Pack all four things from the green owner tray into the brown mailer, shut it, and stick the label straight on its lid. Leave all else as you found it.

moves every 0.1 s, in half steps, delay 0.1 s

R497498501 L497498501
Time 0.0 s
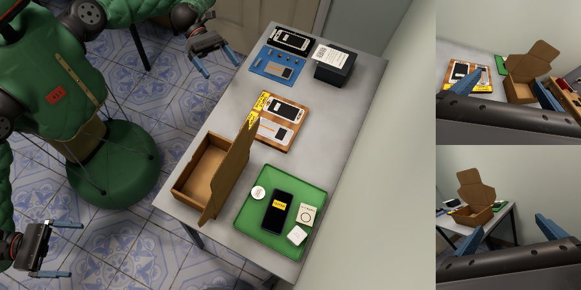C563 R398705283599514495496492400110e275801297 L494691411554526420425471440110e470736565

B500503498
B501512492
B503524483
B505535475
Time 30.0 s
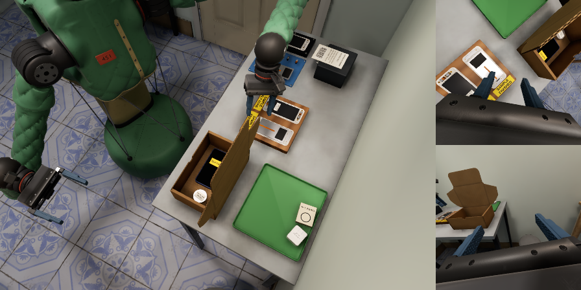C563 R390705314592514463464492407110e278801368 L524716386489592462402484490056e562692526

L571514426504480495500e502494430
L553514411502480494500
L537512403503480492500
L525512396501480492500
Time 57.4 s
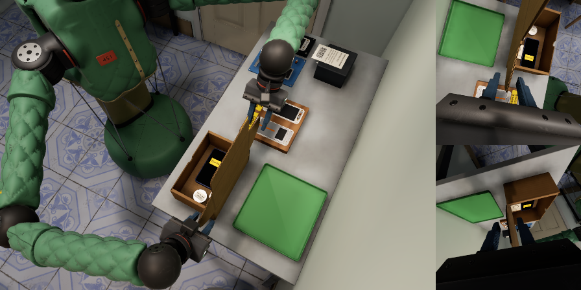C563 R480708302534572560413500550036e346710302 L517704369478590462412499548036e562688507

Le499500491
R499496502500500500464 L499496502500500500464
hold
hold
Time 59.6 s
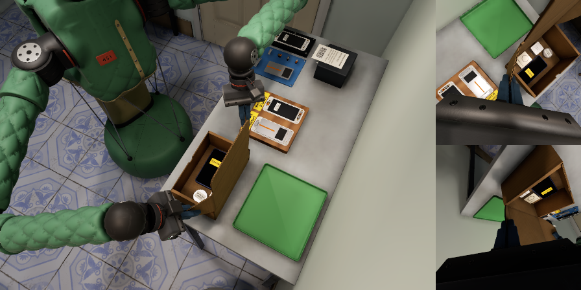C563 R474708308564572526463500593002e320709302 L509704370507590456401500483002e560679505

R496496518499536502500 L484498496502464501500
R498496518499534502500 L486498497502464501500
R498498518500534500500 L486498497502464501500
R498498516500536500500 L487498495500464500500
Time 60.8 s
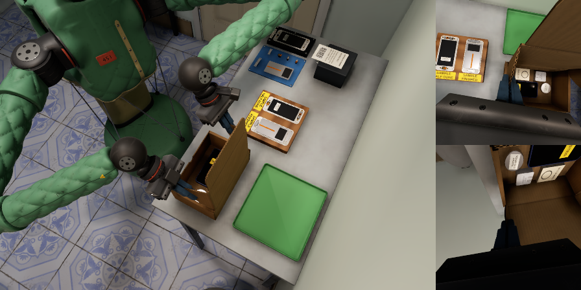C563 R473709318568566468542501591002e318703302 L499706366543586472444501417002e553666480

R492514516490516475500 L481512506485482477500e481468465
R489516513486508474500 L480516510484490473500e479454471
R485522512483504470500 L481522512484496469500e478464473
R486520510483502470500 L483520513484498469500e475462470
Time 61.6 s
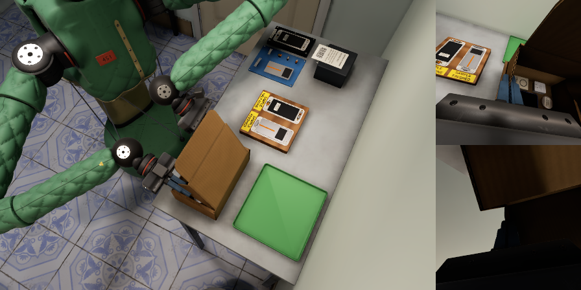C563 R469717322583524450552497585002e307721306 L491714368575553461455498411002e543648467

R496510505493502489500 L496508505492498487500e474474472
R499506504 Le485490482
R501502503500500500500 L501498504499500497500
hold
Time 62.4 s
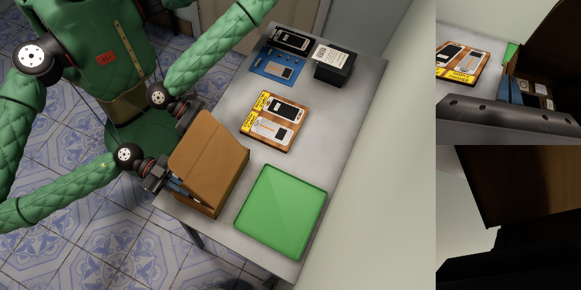C563 R468719323585512449552497585002e305727308 L490717369580543458455497411002e537641463

hold
hold
L501498504498500499500
L499496504
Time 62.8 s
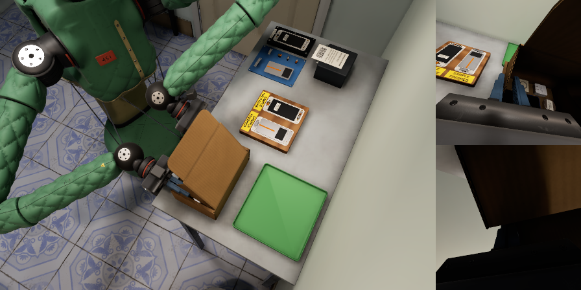C563 R468719323585512449552497585002e305727308 L490717369580543459455497411025e537641462

L488492510e482476491
L474484518e464450487
L458472527e476468489
L457470536502502501500e496496499
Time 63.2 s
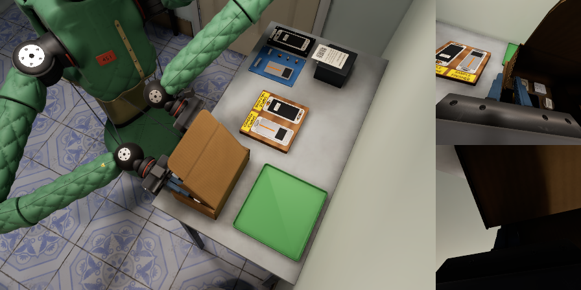C563 R468719323585512449552497585002e305727308 L486715371580542458455497411024e532634461

L484474539506514502500e518502538
L513476541506524500500
L529478544506532500500
L533480544508536503500
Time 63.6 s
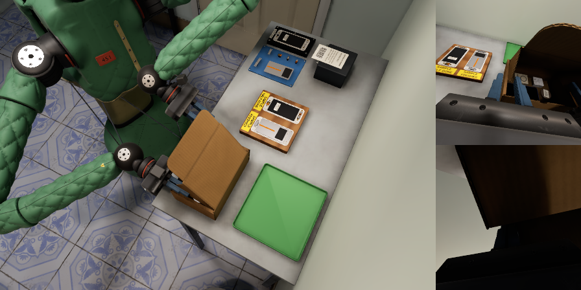C563 R468719323585512448552497585002e305727308 L484710378576544452447499415024e536633470

L535480538509536503500e547518636
L533476531508536501539e538520635
L527472514508536501500e529524619
L522466499508536501500
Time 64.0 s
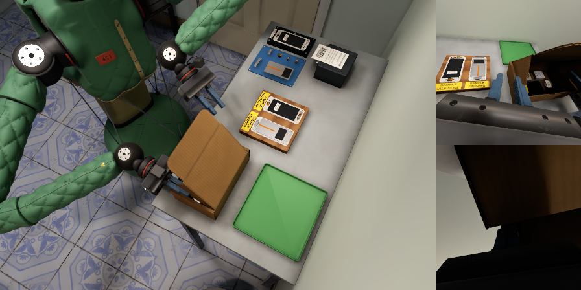C563 R468719323585512448552497585002e304727308 L491706386560548437426503432024e545635500

L518462485508534503500
L516462478508534503500
L515460476508536501500e506514560
L514460478508536501500e501508551
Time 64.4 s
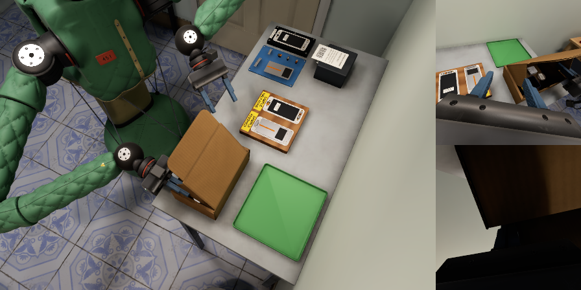C563 R468719323585512448552497585002e304727308 L495699383541553426411506454063e549640520

L514458478508536503500e500508542
L516458478508536503500e500508534
L516458478508536501500e498502523
L513460477508536501500e498500510
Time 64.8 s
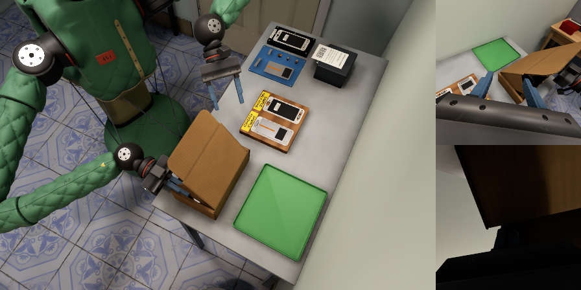C563 R468719323585512448552497585002e304727308 L499690378520559422402507480063e548640531

L501468468508536501500e500498487
L487474459508536501500e503496463
L465488443508534503500e504496431
L449500435506532502500e505500410
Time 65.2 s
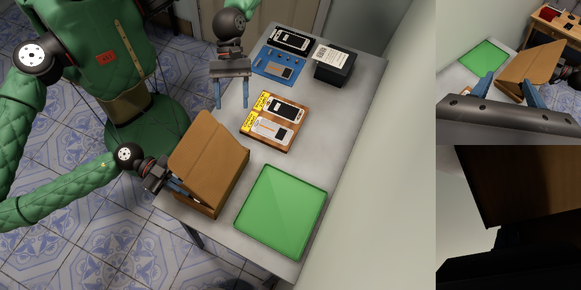C563 R468719323585512448552497585002e304727308 L499683371498564423400506508063e548639530

L444514450506524500500e504502418
L449524475502514501500e500502441
L455532494500506500500
L463540502500502500500
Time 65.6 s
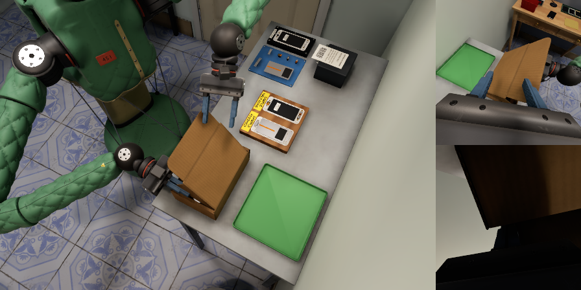C563 R468719323585512449552497585002e304727308 L489686360484567427403504525063e548638516

L472548496
L481556489
L495558485e505514462
L505558487e506516466
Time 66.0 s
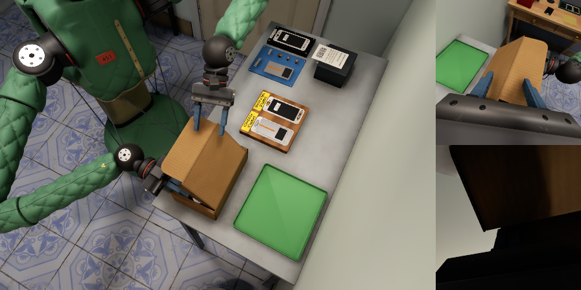C563 R468720323585511448552495585002e304728308 L482697358482567428404504527063e548639509

L514550490e508522473
L520536492e509522482
L516522497
L508508501
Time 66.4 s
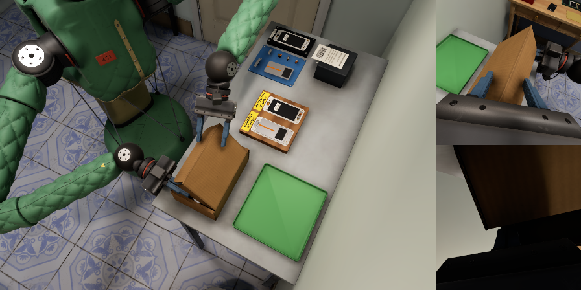C563 R468720323585512448552496585002e304727308 L484706356482567428404504527064e549642506

hold
hold
R501496503499500502522
hold
hold
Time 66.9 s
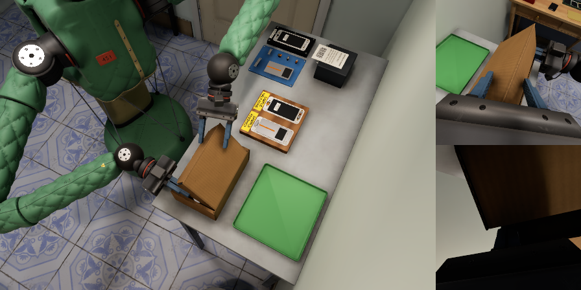C563 R468720323585512448552497585008e305727308 L485707356483567427404504527064e549643506

R499498504500500500500
R491498507
R476494513
R456490522
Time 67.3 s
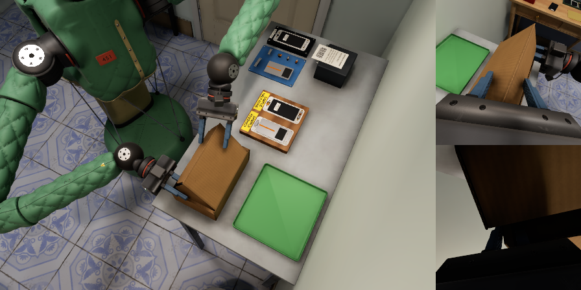C563 R467720323585513449552497585024e304727308 L485707356483567427404504527064e549643506

R437488533e451484512
R433486527499496502500 L499504504499500496500
R437482509500490506500 L496510505495500490500
R449484484500482513500 L492518505490500481500
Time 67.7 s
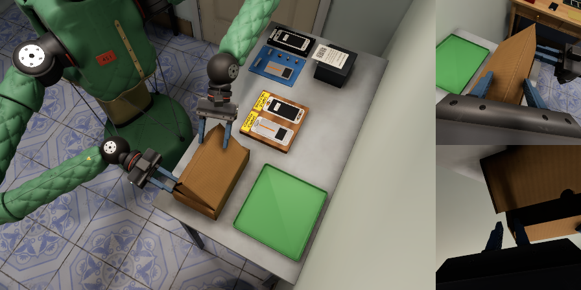C563 R455718328585513449551497586024e292724310 L485707356483567427404505527064e549643506

R461484460498474516500 L487526508486500474500e502508477
R475482451498470518476 L486530510484500469500e506520472
R487484459499470521500 L486532510482498468500e513536469
R501488473499470521500 L488532509484498473500e513540469
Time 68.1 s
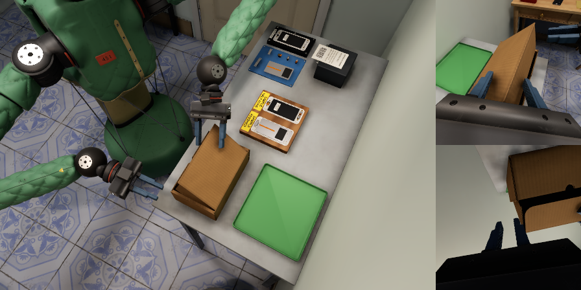C563 R446715321591522465536503593024e274711317 L482712357495561421407525526064e550644503

R514492484497470520500 L490528509489500479500e510536472
R522496491498470518500 L491518507496500494500e508522484
R525496494499470521500 L491510507506500513500e500502494
R525498496499470521500 L490504509514500526500e495488502
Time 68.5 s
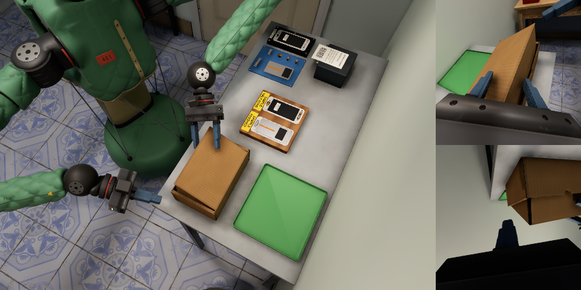C563 R449714316592537487510508599000e274700316 L479718358502556417411539524065e552650500

R525498496499470521500 L488506510516500531500e495488502
R523496496499470521500 L488512510515500529500
R523496496497468520500 L488522510511500521500
R523498496498468518500 L490526509508500513500
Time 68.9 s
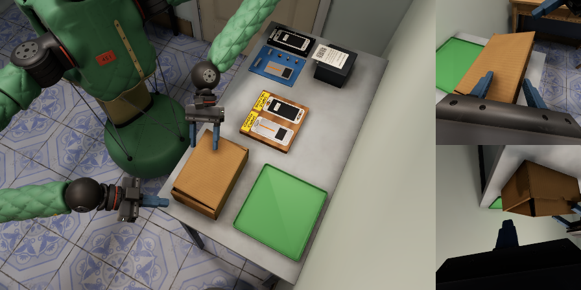C563 R454713314587549504490509599000e280696313 L477719360492563423406520526064e551648501

R523496496500470519500e562496476 L494524506
R523496496499470521500e568490476 L496518505
R521494495497470520500 L499512504
R521496495497470520500
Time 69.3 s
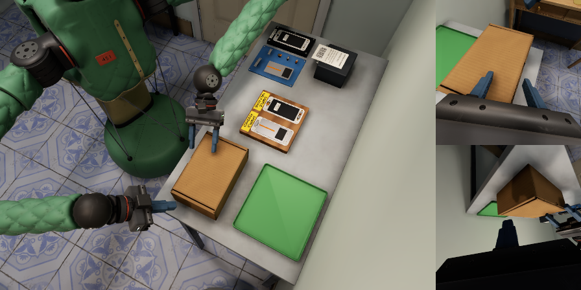C563 R459713313576561523466507594000e292694309 L475725360488565425405513527063e552651500

R519494494498470518500
R517496495498474516500
R514496497499480515500
R509496499499488508500
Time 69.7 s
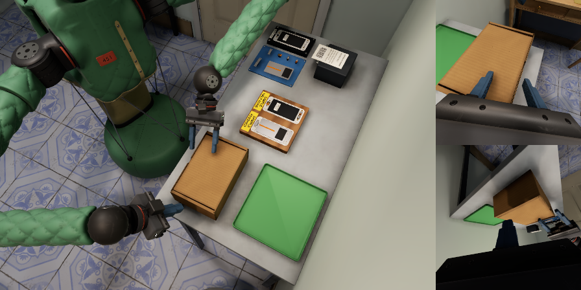C563 R463713311559572538444502583000e308693304 L475725360488565425405513527063e552652500

hold
hold
hold
hold
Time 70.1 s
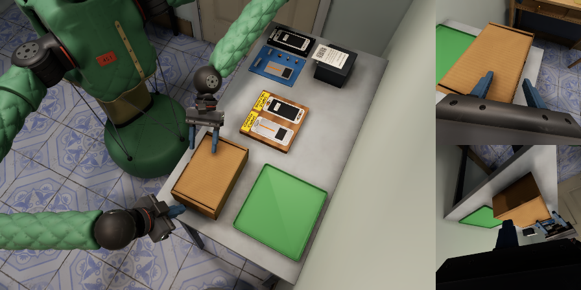C563 R464713310555573540441500581000e310693304 L475725361488565425405514527063e552652500

L501484504e496488494
L505470508501498498481e492474504
L520460520502498494500e491468524
L540462538504496489500e492468546
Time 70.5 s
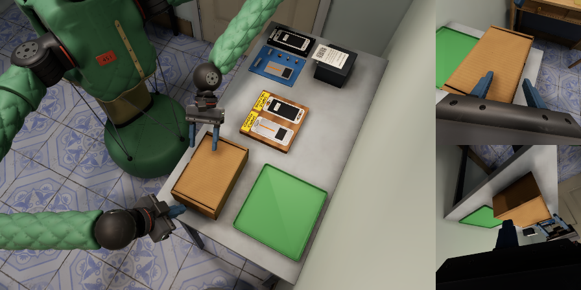C563 R464713310555573540441500581000e310692304 L476722362489565425405514526053e552648501

L561470556504496482500e493474566
L575482568504494478500e497484580
L584488575504494476500e497494586
L584488575507494475500
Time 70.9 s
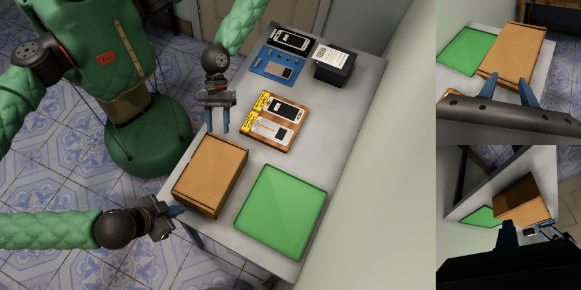C563 R464713310555573540441500581000e310692304 L491716374501568427407527523044e550643517

L584488575507492475500e508536584
L584488573507492475500
L585490576507494475500e508556584
L585486576508494473500e506560583
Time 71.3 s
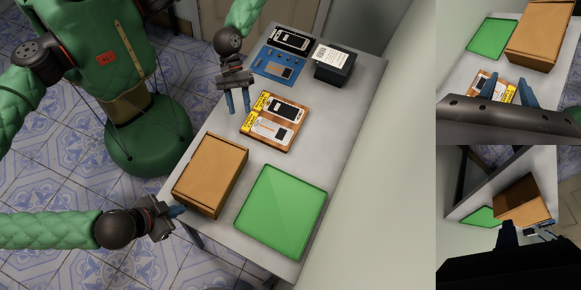C563 R464713310555573540441500581000e309692304 L509714390517570431412543521044e550648538

L585486576507492475500e499552580
L582486574507492475500
L582486574505494474500e494564576
L582486574505494474500e491568573
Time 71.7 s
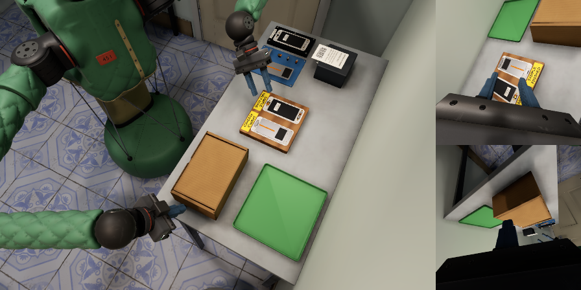C563 R464713311555573540441500581000e310692304 L527712406534568435421558520044e550660558

L583490577507492475500
L577494581508492473500
L569502585507492475500
L562508588505492474500
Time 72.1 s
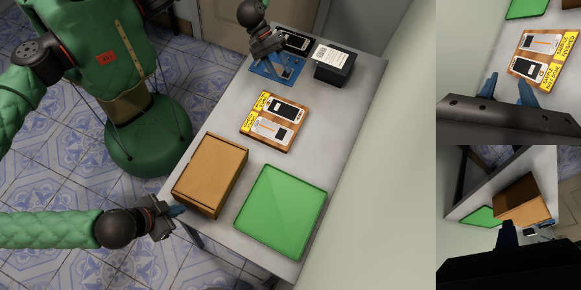C563 R464713311555573540441500581000e310692304 L544711423549563441432571519044e546676577

L557514591505494474500
L555518594507494475500
L553520594507492475500
L551520593505492474500
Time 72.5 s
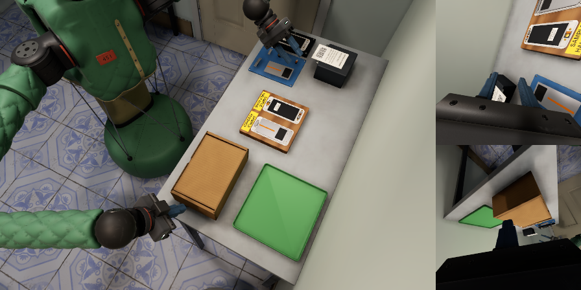C563 R464713311555573540441500581000e310692304 L557714443563556446445581520044e537695595

L551518593505494474500
L548516590507494475500
L540514576506494479500e443560545
L528508553504496484500e461542526
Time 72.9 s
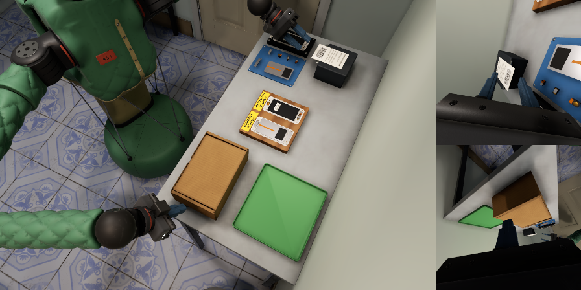C563 R464713311555573540441500581000e310692304 L569719464576544452462590521044e518718615

L514502526
L502498507501498498500
hold
hold
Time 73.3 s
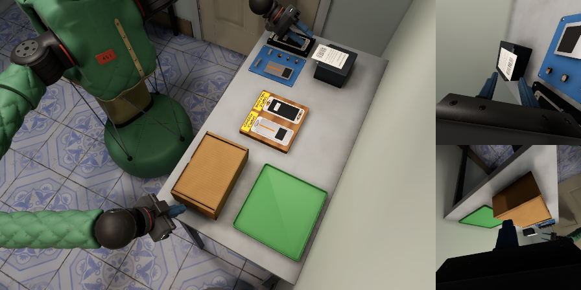C563 R464713310555573540441500581000e310692304 L571720467578542453464591522044e515720617

L497496501
hold
L497494501
hold
hold
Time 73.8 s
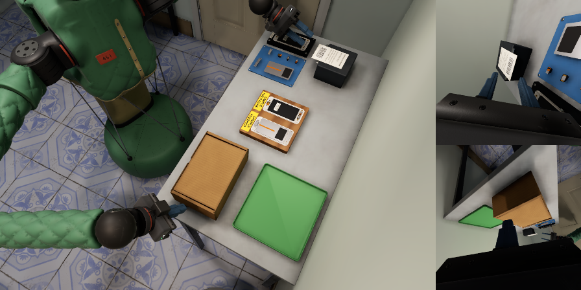C563 R464713311555573540441500581000e310692304 L571720468578542453464591522044e515720617

hold
L505504493
L516514486
L527524478
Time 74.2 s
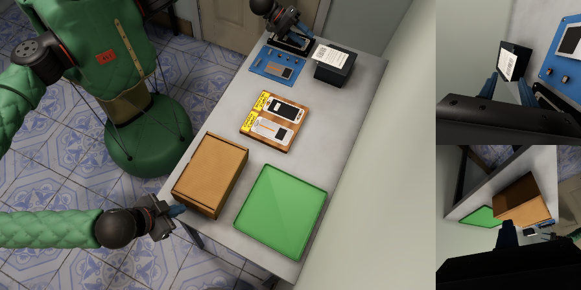C563 R464713311555573540441500581000e310692304 L572721467578542453464591522044e516720616

L533528474
L535516474
L532502477
L525496484
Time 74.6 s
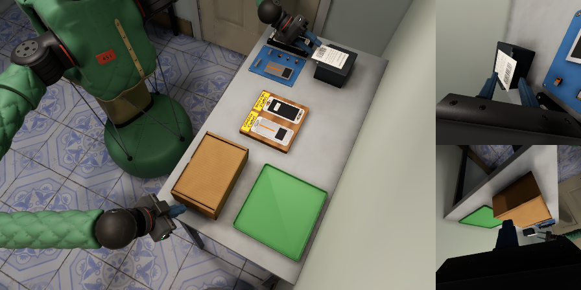C563 R464713311555573540441500581000e310692304 L580726461578542453464591522044e521714613

L517496489
L508494495
hold
hold
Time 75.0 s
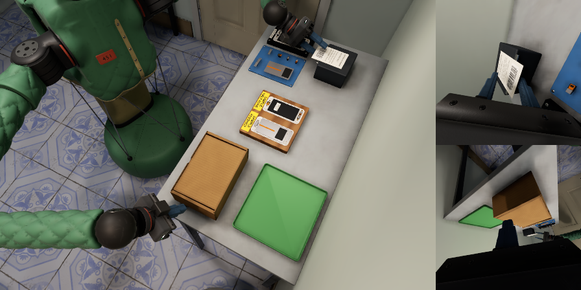C563 R464713311555573540441500581000e310692304 L584726459578542453464591522044e524711610

L496496501500500500460
L496498501500500500460
L498498499500500500464
hold
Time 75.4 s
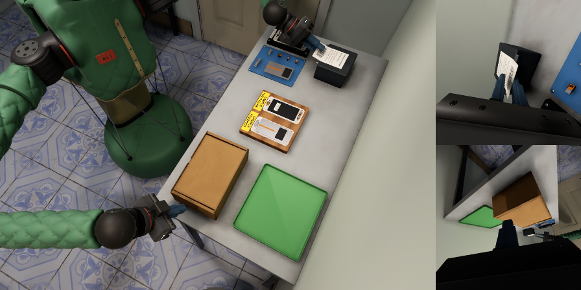C563 R464713311555573540441500581000e310692304 L584726459578542453464591522004e524711610

hold
L497496501
hold
hold
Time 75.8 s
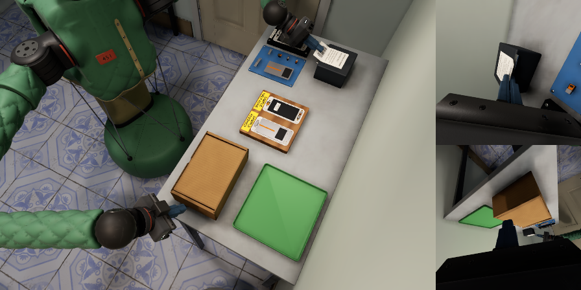C563 R464713311555573540441500581000e310692304 L584726459578542453464591522000e524711610

hold
hold
L497486501
L497476501
L495460502
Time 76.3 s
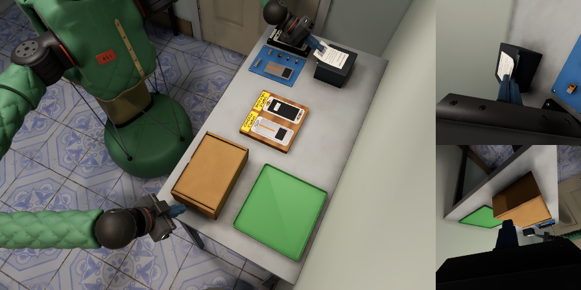C563 R464713311555573540441500581000e310692304 L584725459577542453464591522000e524711610

L490444503
L482436498
L472436490
L458454468
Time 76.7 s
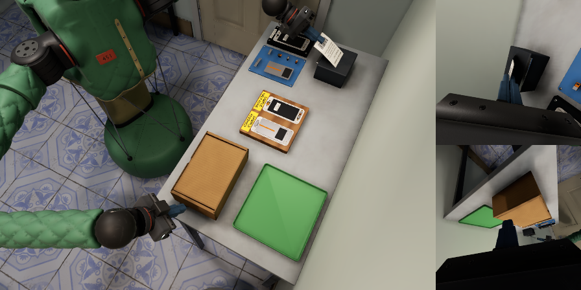C563 R464713311555573540441500581000e310692304 L581714459578542453464591522000e525710609

L445472446
L433486431
L428492427
L425494424
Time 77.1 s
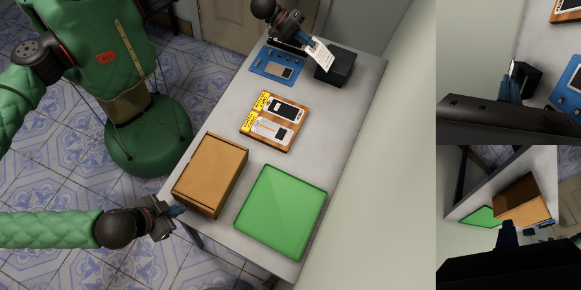C563 R464713310555573540441500581000e310692304 L567709445578542453464591522000e537696596

L426494422500498500500
L426494422e558414381
L424494422e551414372
L425492424e541418368
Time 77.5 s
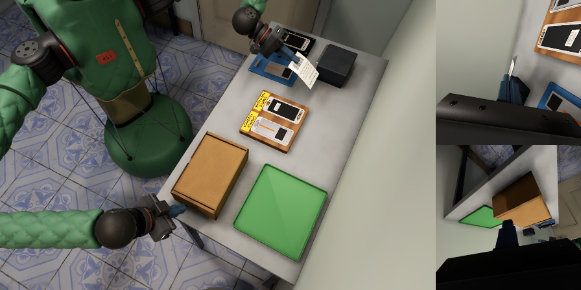C563 R464713311555573540441500581000e310692304 L554708430578542454464591521000e546684579

L425494424500498500500
L426494422
L430496424e521440359
L429496425e510442355
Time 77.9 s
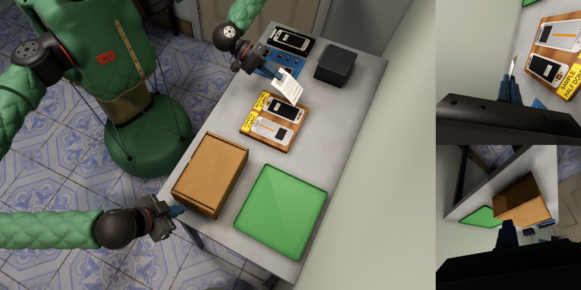C563 R464713310555573540441500581000e310692304 L538708413579542455464591521000e554668551

L427494425e504450355
L427494425500498500500e498458353
L429494425e490466356
L429496425e486474363
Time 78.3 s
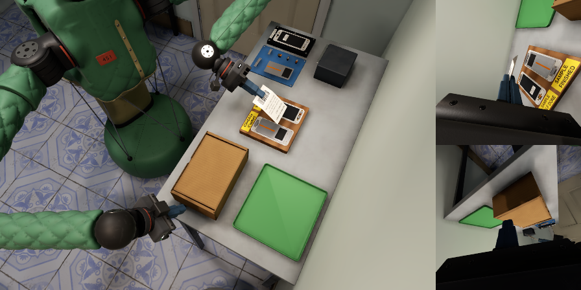C563 R464713310555573540441500581000e310692304 L523707396579542456463591521000e555656520

L428496427e478478367
L429494425e471482368
L429496425500500500500e467488373
L428494427e452468379
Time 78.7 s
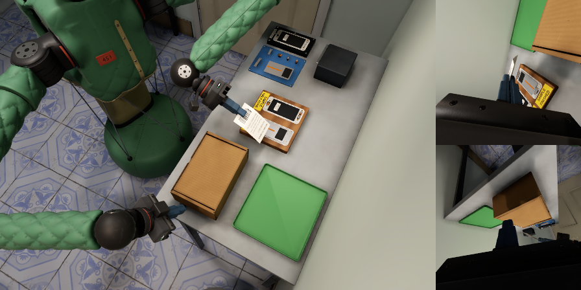C563 R464713310555573540441500581000e309692304 L507707379579542456463591521000e550649492

L429494425e438452382
L430494428500498500500e438460390
L428496427e426456392
L430494428e425464401
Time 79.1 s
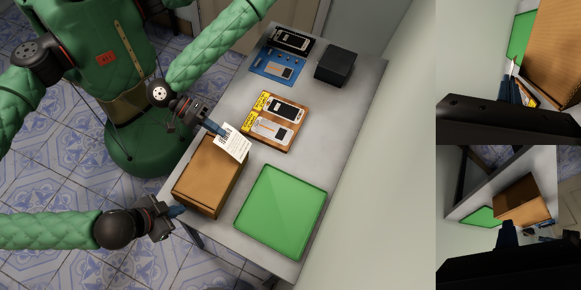C563 R464713310555573540441500581000e309692304 L492707362580542457463591521000e538640466

L432492429e436488407
L446496444499500502500e456508427
L463498461
L483496483498500499500
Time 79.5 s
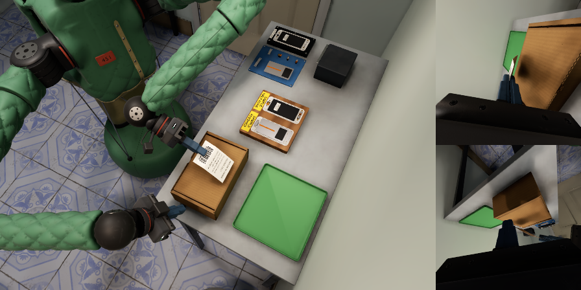C563 R464713310555573540441500581000e310692304 L478706347580542458463591520000e524634448

L494496498
hold
hold
hold
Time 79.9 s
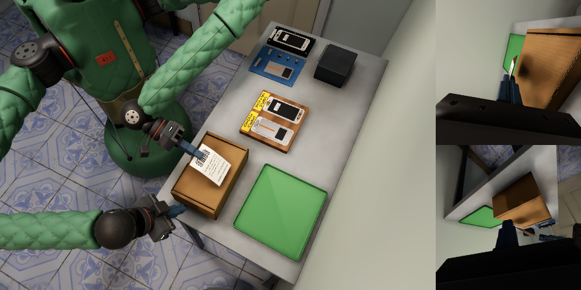C563 R464713310555573540441500581000e310692304 L477706346580542457463591520000e522634445

hold
L503498503
hold
L502498505
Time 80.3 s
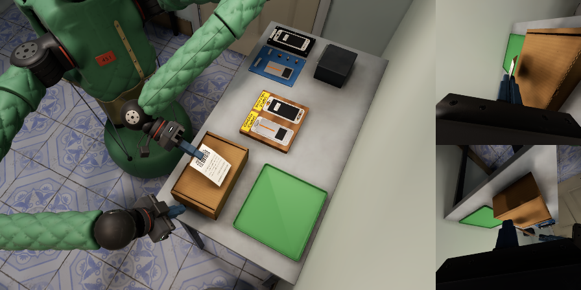C563 R464713310555573540441500581000e310692304 L477706346580542457463591520000e522635445

hold
hold
hold
R510500512 L499506502
R521504525 L499516502
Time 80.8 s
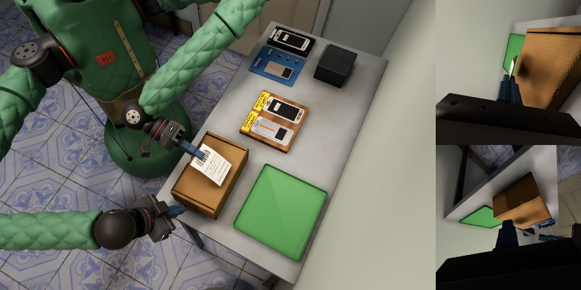C563 R464713310555573540441500581000e310692304 L478706346580542457463591520000e522635445

R534508540499498502500 L498526506499498502500e487500483
R545512552 L493530508e473482480
R549512558 L486530510e477492477
R549512558 L484530514
